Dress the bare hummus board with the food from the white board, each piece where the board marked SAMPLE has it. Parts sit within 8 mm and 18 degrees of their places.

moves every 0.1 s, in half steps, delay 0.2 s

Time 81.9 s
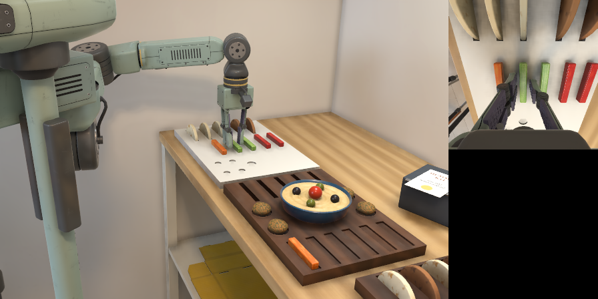C522 R508618559500600500593500537024e419566546

R500500500500500500488
hold
hold
hold
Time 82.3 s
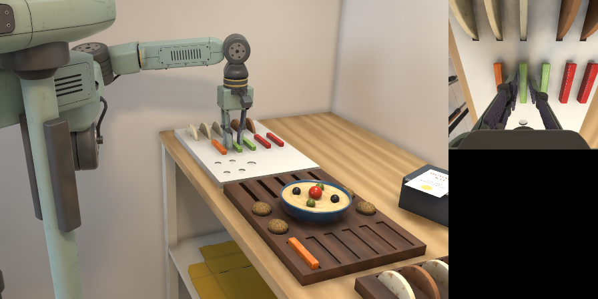C522 R508619559500600500593500537017e419567546

hold
hold
R500484500
R500466496
R508448472
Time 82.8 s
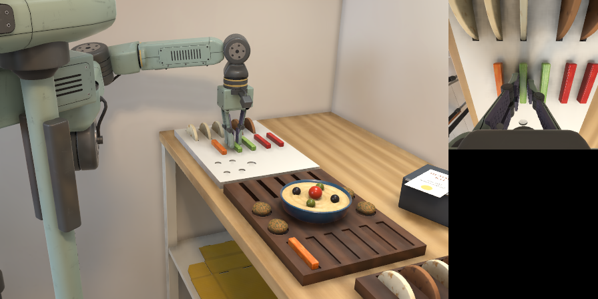C522 R508618559500600500593500537013e419567546

R518442445
R525450421
R530464406
R532478400
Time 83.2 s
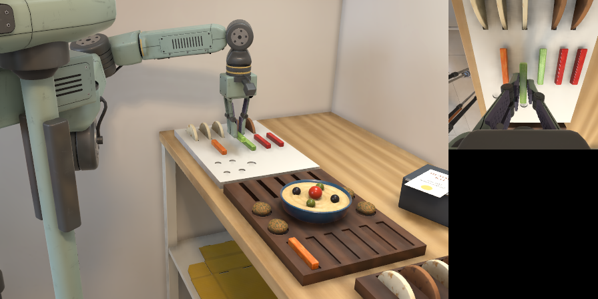C522 R510607551500600500593500537013e421561545

R532488400
R531494397
R531498397
R531500397
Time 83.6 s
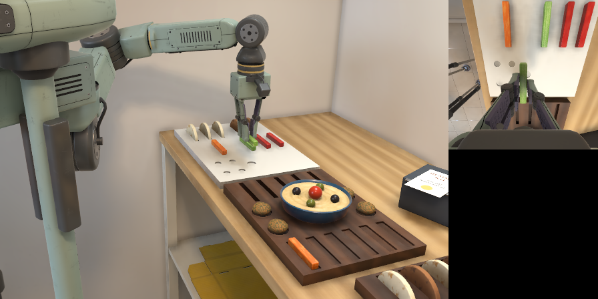C522 R518603526500600501593500537013e430555543

R534500396
R533500398
R530500399
R530500399
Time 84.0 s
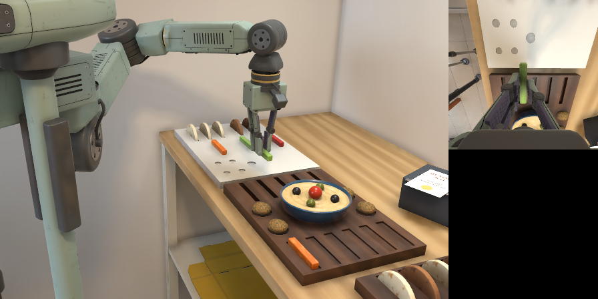C522 R525603504500600501593500537013e443551541

R531500397
R533500398e585514477
R532500400e587520474
R532502400
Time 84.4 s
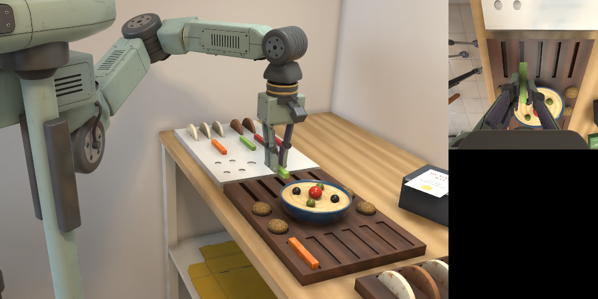C522 R531603485500600501593500537013e455548537

R531500397
R531502397
R532506400
R532512402e577518444
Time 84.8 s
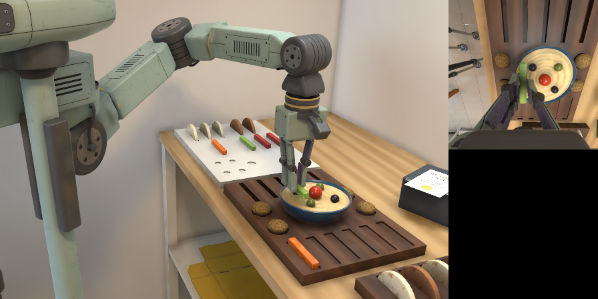C522 R538603459500600501593500537013e477549525

R531520401e580538443
R525534414
R520544433
R512540465
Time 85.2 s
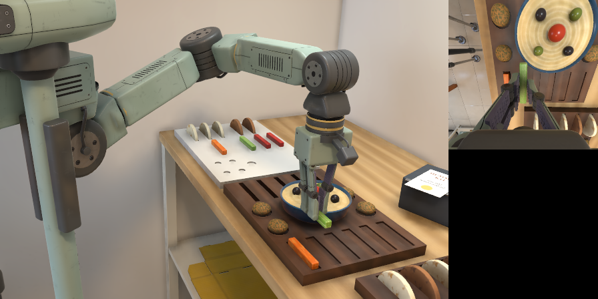C522 R545608439499600501593500537013e494554513

R503532488
R499516502
hold
hold
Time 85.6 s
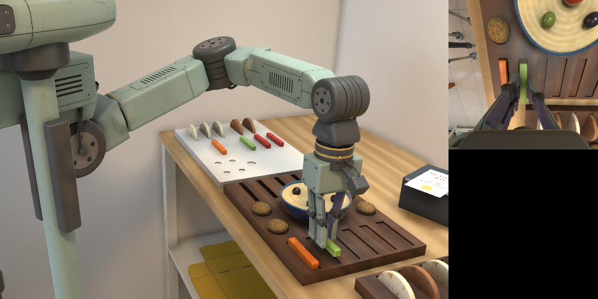C522 R546615434500600501593500537013e497556510

R500500500
R500502500
R500508500
R500516500
R500518500
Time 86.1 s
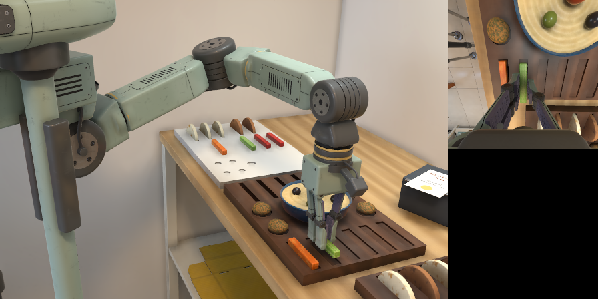C522 R546615434500600500593500537013e497556510

R500514500
R500508500
R500504500500500500507
hold
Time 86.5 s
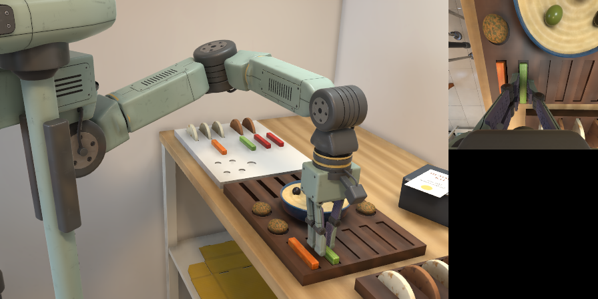C522 R546618434500600500593500537013e497558510

hold
hold
hold
hold
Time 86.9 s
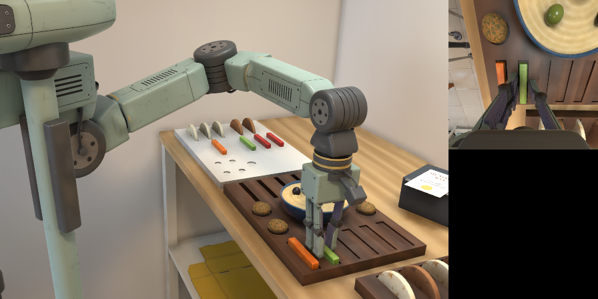C522 R546619434500600500593500537021e497558510

R500482500
R501462503
R499438513
R495426530500500500503
R492442563
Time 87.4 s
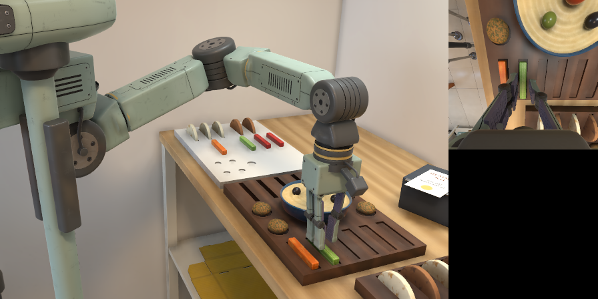C522 R546613435500600500593500537021e497556510

R488468591
R485486608
R484492610
R485496608
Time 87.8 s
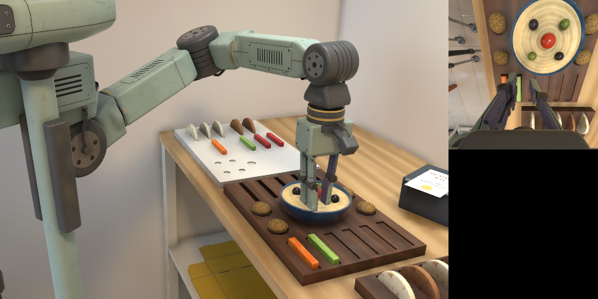C522 R544602453500600500593500537024e485552521

R485500611
R485502611
R485500608
R484500610
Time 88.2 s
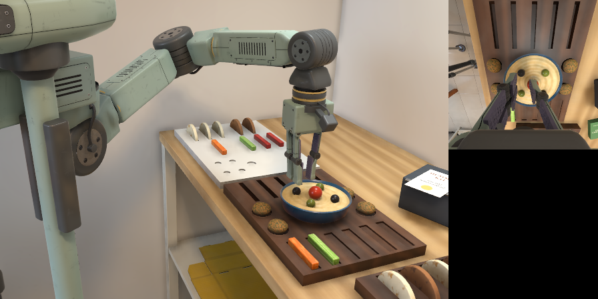C522 R540602477500600500593500537024e470555533

R485500611
R485500611
R484500610
R485500608
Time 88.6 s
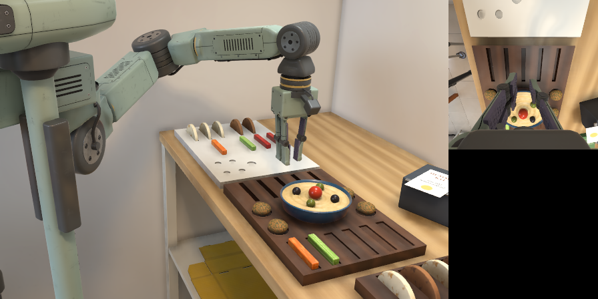C522 R537602498500600500593500537024e460557538

R485500608e451488510
R485500608e456482506
R485500611
R485504611
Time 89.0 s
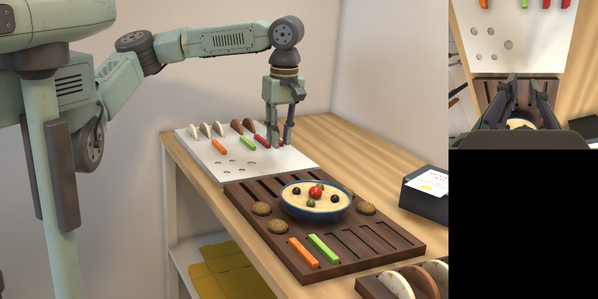C522 R533602524500600500593500537024e446557542

R486506609
R485512608
R486520606
R488532596
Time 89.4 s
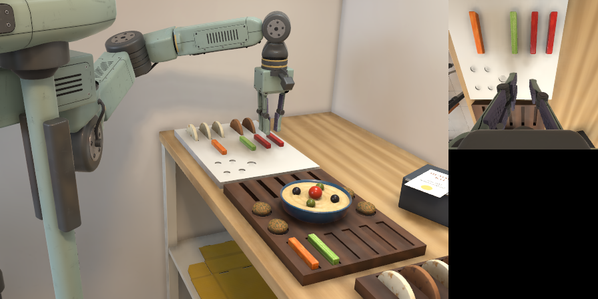C522 R530603548500600500593500537024e442560544

R489540578
R493538550
R497528524
R500516507
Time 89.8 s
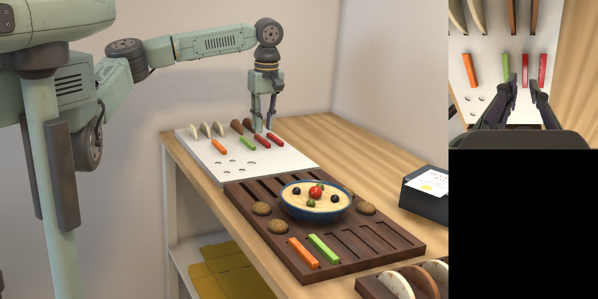C522 R528611565500600499593500537024e441564545

hold
hold
hold
hold
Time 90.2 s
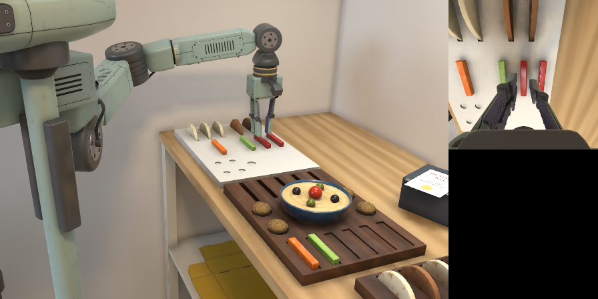C522 R528613566500600500593500537024e441565545

hold
R500512500
R500524500
R502528501
R502522501
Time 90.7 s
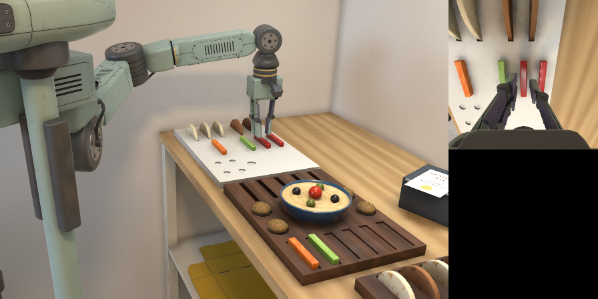C522 R528614566500600500593500537024e441566545

R500514500
R498508499
hold
hold
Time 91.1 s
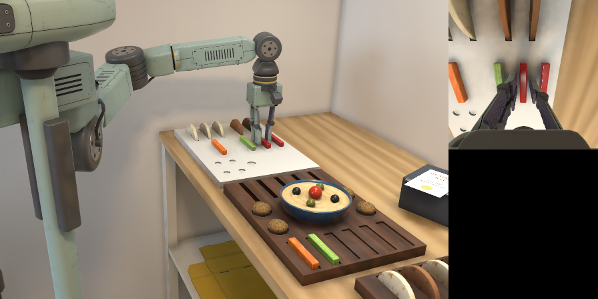C522 R528618566500600500593500537024e441568546

R500500500500498500488
hold
R500500500500500500500
hold
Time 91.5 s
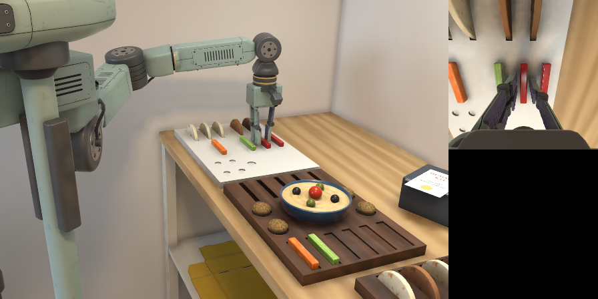C522 R528619566500600500592500538018e440568546

hold
hold
R501482498
R501464494
R507442469
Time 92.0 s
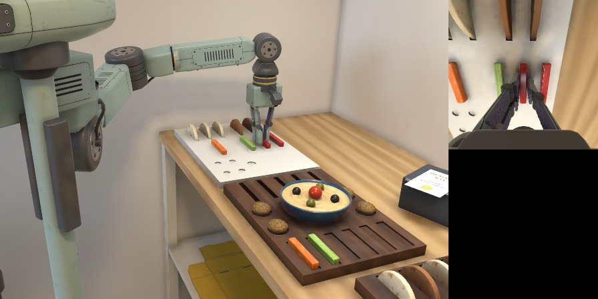C522 R528618566500600500593500538013e440568546

R512434442
R518438417
R520454404
R521474398
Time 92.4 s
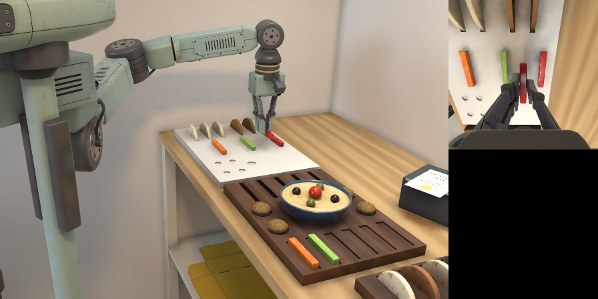C522 R529608560500600500593500538013e441563545

R523484394
R524492393
R523498390
R523500390
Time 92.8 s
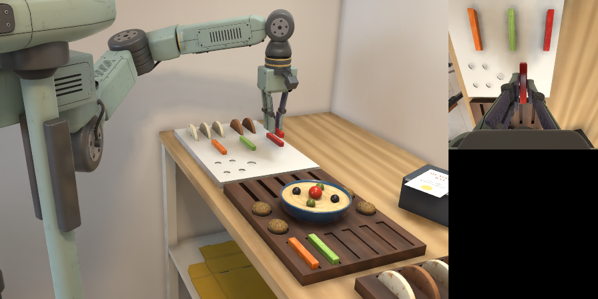C522 R534601536500600501593500538013e447557542

R524500393
R524500393
R521500393
R522500392
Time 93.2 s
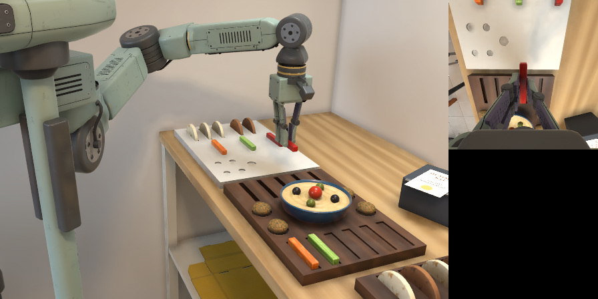C522 R539600515500600501593500538013e454555540

R523500390
R524500393
R524500393
R523500390
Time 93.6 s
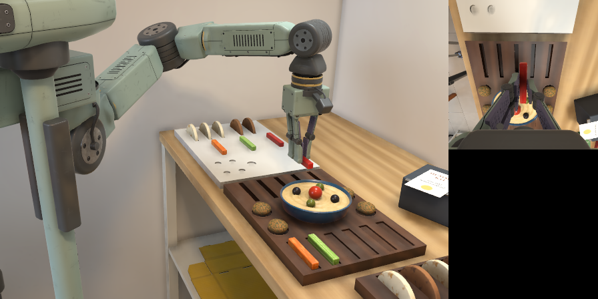C522 R544601488500600501593500538013e469552532

R522500392
R523500394
R524500393
R523508394
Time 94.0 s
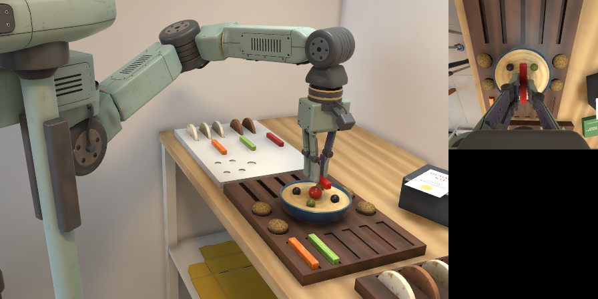C522 R549601465500600501593500538013e483549521

R520520399
R516544421
R512564451
R506560478
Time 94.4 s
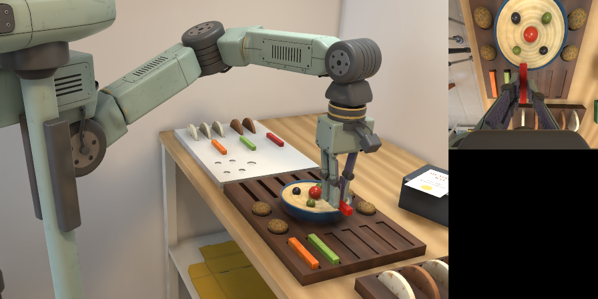C522 R554604442500600501593500538013e495550509

R501540494
R500518500
R499506502
hold
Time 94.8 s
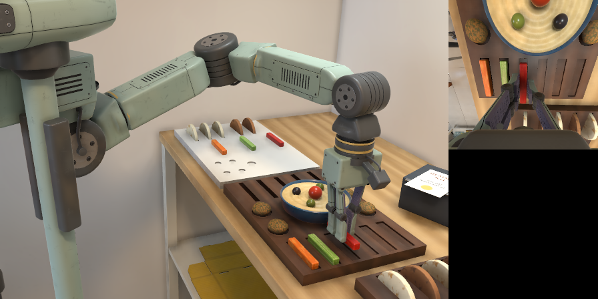C522 R555614438500600500593500538013e498554508

hold
R500508500
R500516500
R500518500
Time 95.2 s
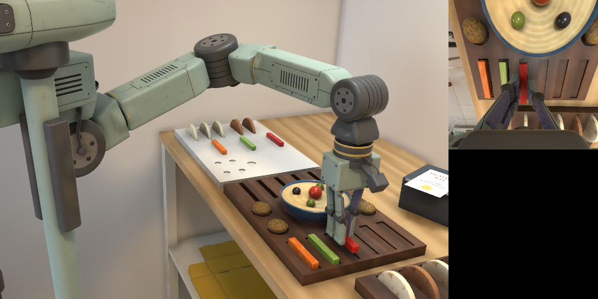C522 R555615438500600500593500538013e498554508

R500514500
R500508500
R500504500500500500508
hold
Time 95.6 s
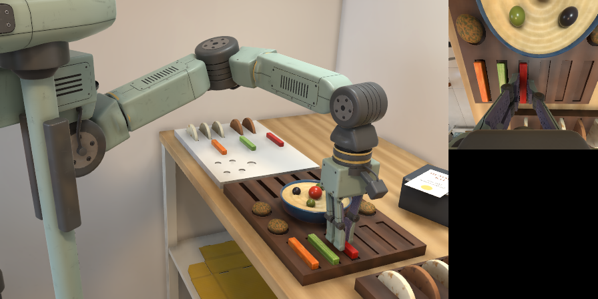C522 R555618438500600500593500538013e498556508

hold
hold
hold
hold
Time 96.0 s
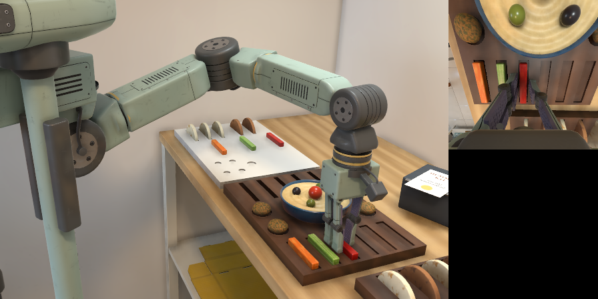C522 R555619438500600500593500538021e498556508

R500482500
R501462503
R498440511
R492428524
R481440557
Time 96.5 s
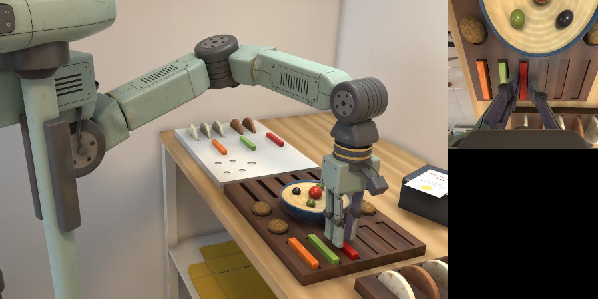C522 R555615438500600500593500538021e498554508

R474466587500500500503
R469486603
R469494603
R469496603
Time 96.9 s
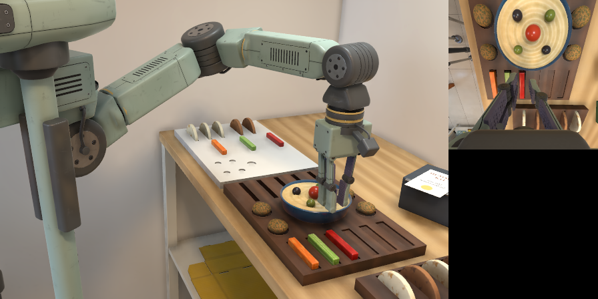C522 R551602452501600500593499538024e486549519

R469498603
R468500605
R468502605
R469500603
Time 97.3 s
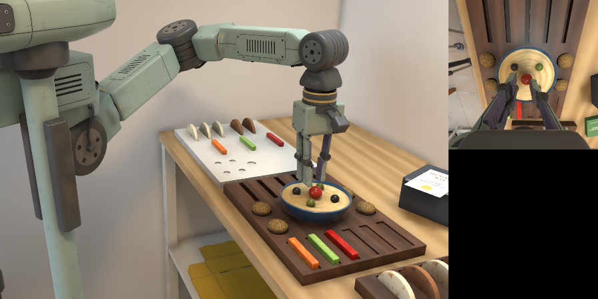C522 R544602475501600500593499538024e470551531

R470500606
R468500605
R469500603
R469500603
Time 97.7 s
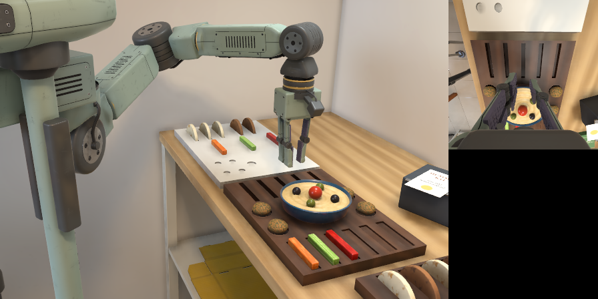C522 R537602498500600500593500538024e455554539

R468500605
R470500601
R470502601
R469504603
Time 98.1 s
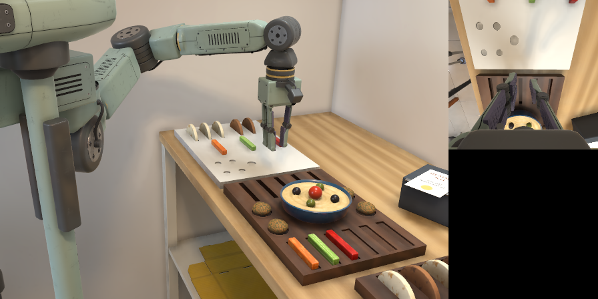C522 R531602518500600500593500538024e445556542

R468506605
R468514605
R471522600
R474532587
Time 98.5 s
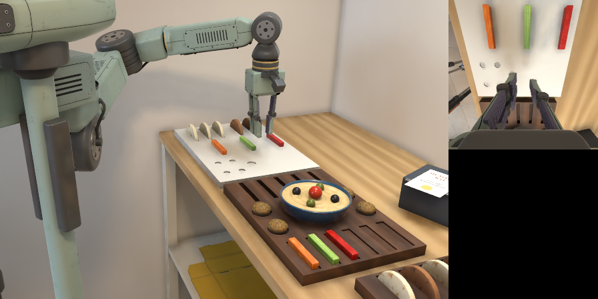C522 R524603543500600500593500538024e434560545

R478538573
R487536548
R495528520
R499516506
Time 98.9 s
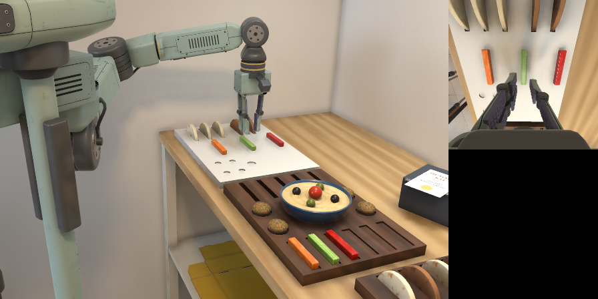C522 R518610561500600499593500538024e430565546

hold
hold
R501500498500502500500
hold
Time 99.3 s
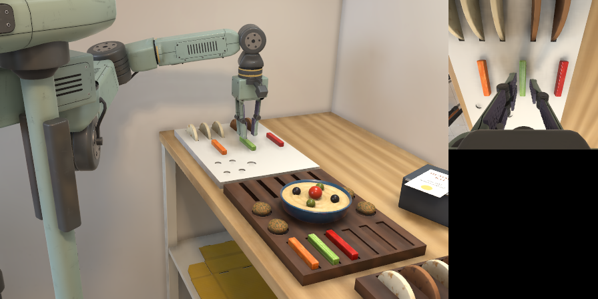C522 R518613562500600500593500538024e430566546

hold
R498510499
R496522500
R497526501
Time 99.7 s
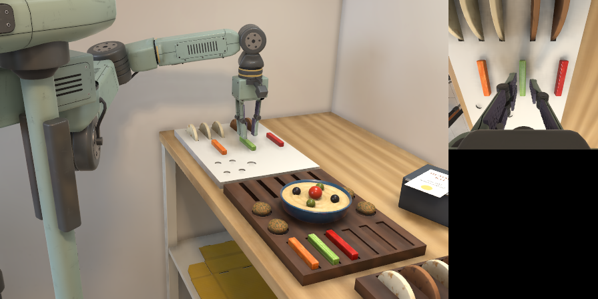C522 R518613562500600500593500537024e430566546

R499522502
R500514500
R500508500
hold
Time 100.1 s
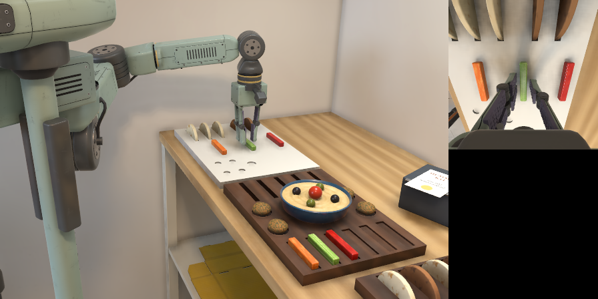C522 R517618562500600500593500537024e429568547

hold
R500500500500500500487
hold
hold
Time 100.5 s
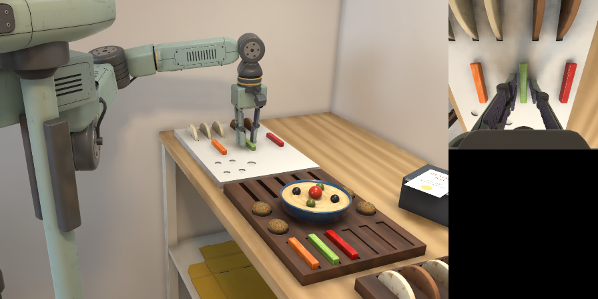C522 R517618562500600500593500537024e429568547

hold
hold
hold
R500482500
R500464496
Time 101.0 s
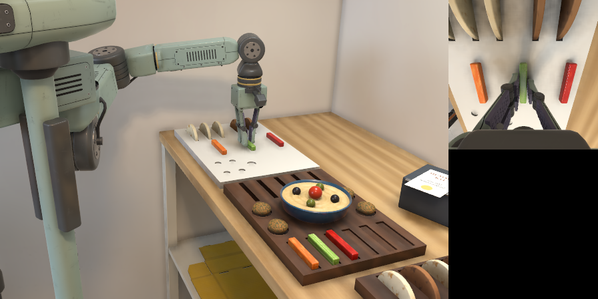C522 R517619562500600500593500537013e429568547

R509444475
R522432450
R532442426
R535456409e535480493
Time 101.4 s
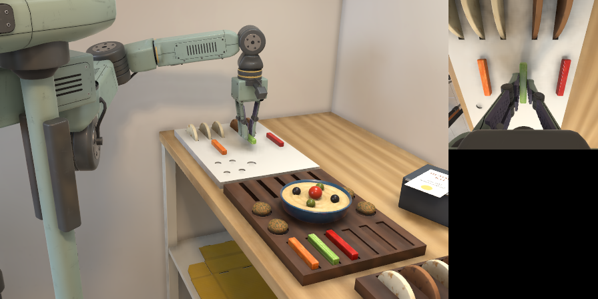C522 R519610559500600500593500537013e431563545

R537474403
R540484398
R540492398
R541498396
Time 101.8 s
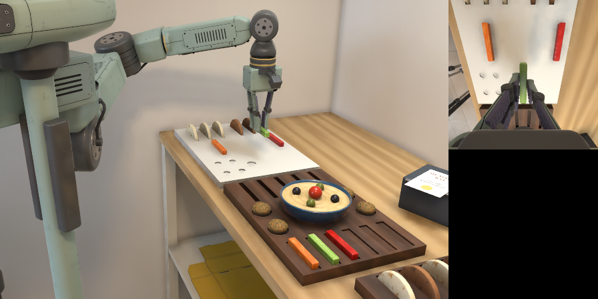C522 R526601539500600500593500537013e439559544

R540500400
R540500400
R540500398
R540500398
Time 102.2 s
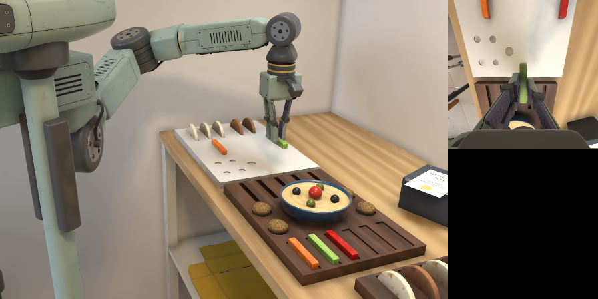C522 R535600517500600500593500537013e452556540

R540500398
R540500398
R541500396
R540500398
